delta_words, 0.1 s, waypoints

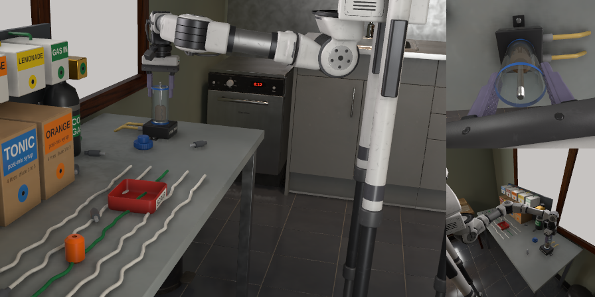R -183 409 1848, 0 100 -1, -100 0 10, 55. Base. Camera 547, 1 30 95, 100 -4 0

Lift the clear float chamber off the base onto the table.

R up 24 ccw 1 close 7 B500500500
